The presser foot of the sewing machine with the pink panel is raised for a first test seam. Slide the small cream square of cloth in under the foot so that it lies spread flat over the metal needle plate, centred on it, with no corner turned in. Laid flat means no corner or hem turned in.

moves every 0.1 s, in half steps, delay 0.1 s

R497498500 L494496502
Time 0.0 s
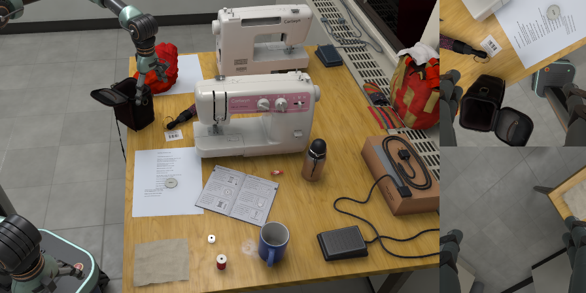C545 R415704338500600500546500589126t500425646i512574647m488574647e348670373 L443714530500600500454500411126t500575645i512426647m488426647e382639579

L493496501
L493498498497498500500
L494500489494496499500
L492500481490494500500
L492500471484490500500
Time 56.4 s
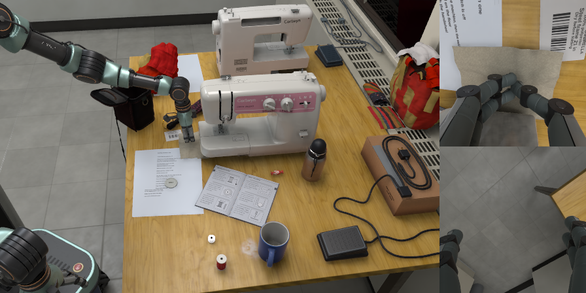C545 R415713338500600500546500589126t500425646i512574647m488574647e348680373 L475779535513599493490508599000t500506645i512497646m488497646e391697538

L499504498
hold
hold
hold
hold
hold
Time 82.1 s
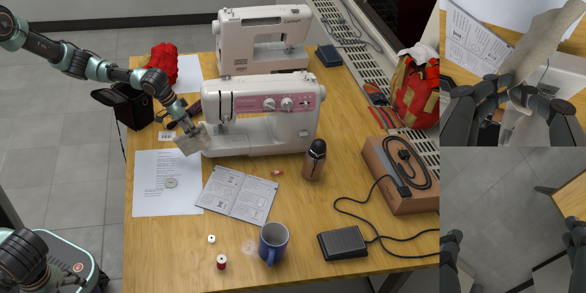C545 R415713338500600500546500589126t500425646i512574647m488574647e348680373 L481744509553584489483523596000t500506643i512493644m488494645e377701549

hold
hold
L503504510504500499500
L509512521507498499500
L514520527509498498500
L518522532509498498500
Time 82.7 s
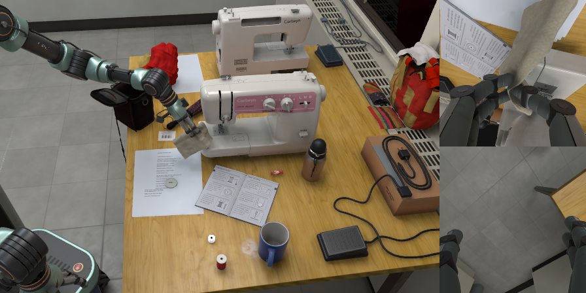C545 R415713338500600500546500589126t500425646i512574647m488574647e348680373 L482745511554584492482521596000t500506643i512493644m488494645e378701548

L513520535
L506516536498500501500
L502514537494500502500
L501512536493500501500
L502512537493500501500
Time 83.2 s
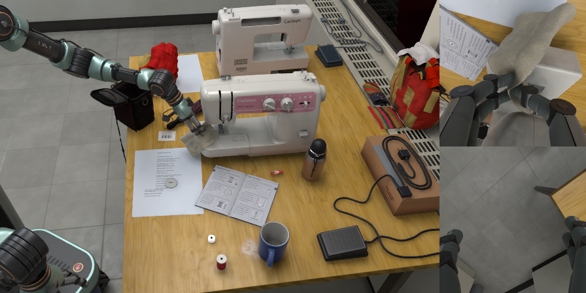C545 R415713338500600500546500589126t500425646i512574647m488574647e348680373 L486751520553584494482519596000t500506643i512493644m488494645e379700550

L502512534491502502500
L502514524490502503500
L503516513487502503500
L504518502485502504500
L505518496485502507500
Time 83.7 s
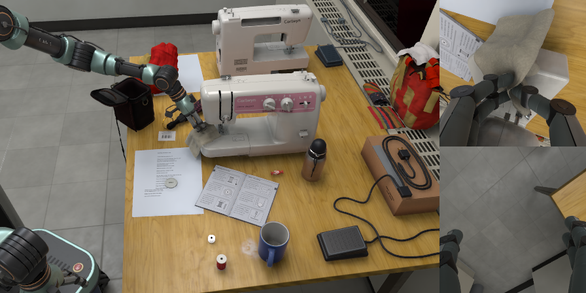C545 R415713338500600500546500589126t500425646i512574647m488574647e348680373 L487756527551585486482527595000t500506643i512493644m488494645e379696553

L505516493488502507500
L503512497491504508500
L500510500495504507500
L497510500t500491496
hold
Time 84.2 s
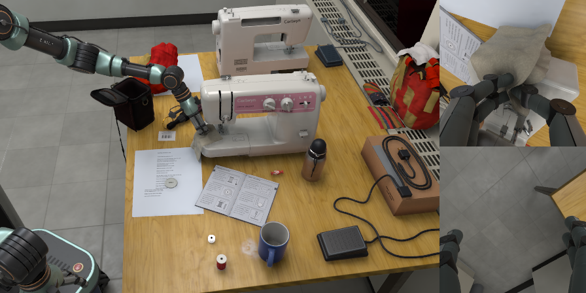C545 R415713338500600500546500589126t500425646i512574647m488574647e348680373 L489759527546586476483535592000t500506643i512493644m488494645e384696550

hold
hold
hold
hold
hold
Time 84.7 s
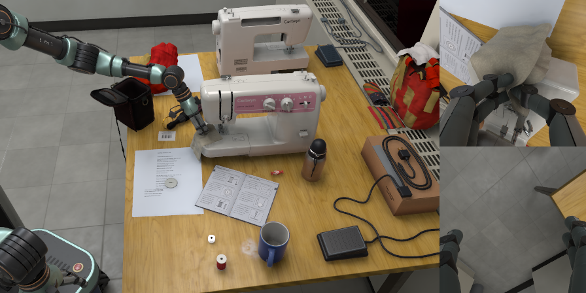C545 R415713338500600500546500589126t500425646i512574647m488574647e348679373 L489759527545586476483535592000t500505643i512493644m488493645e384696549

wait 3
L496510498505500503500t500488494i500510496m500511495
L497508497514500504500t500480488i500516493m500518491
L497508497517500505500t500479487i500517492m500519490
L496508498518500503500i500517492
L496508498518500503500
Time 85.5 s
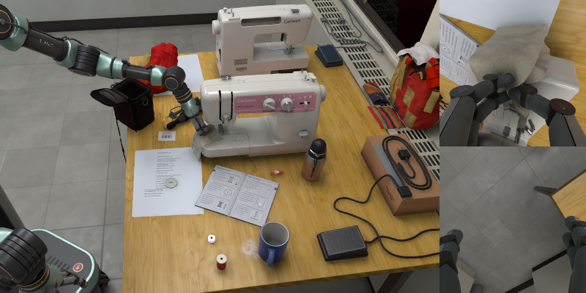C545 R415713338500600500546500589126t500425646i512574647m488574647e348679373 L489759526543588483483527595000t500505643i512493644m488494645e385697547

L497510500517498505500i500517492
L496510501511498504500
hold
hold
L495510504
Lt500498499i500496501m500496501
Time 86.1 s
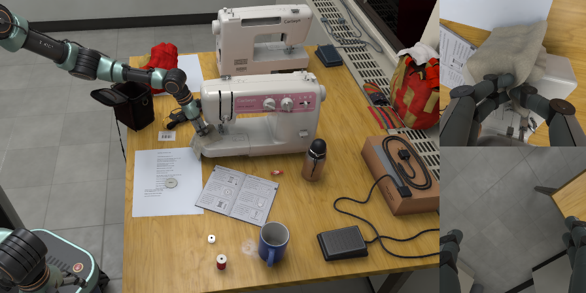C545 R415713338500600500546500589126t500425646i512574647m488574647e348679373 L489759526542590491482518597000t500505643i512493644m488494645e386698544

Lt500509503i500489502m500495502
Li500486503
Li500484504m500497501
Lt500512504i500483505
Lt500518505i500489505
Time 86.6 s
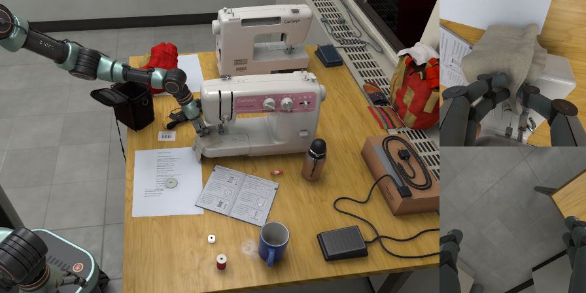C545 R415713338500600500546500589126t500425646i512574647m488574647e348679373 L489759526542590491482518597003t500508643i512486644m488489647e386698544

Lt500522505i500494504
Lt500524505i500506502
Lt500523505i500511499
R500498503 Lt500520505
Lt500514505i500506499
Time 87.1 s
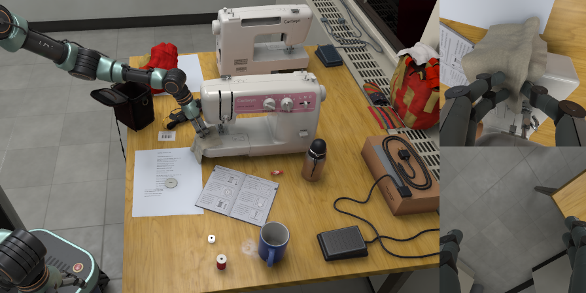C545 R415713337500600500546500589126t500425646i512574647m488574647e348679373 L489758525542590491482518597015t500519645i512484648m488489647e386698544

Lt500507505
Lt500501504
Lt500496502
Lt500495500
Lt500496498
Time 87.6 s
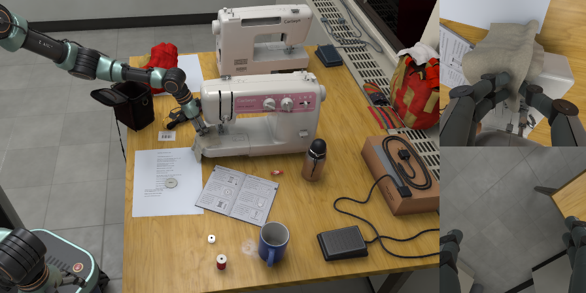C545 R415713338500600500546500589126t500425646i512574647m488574647e348679373 L489758527542590492482517597007t500512647i512488648m488489647e386698544

L496516498t500499496i500501500
R500500500 Lt500503496
Lt500505498
Lt500504501
L494514505t500502503
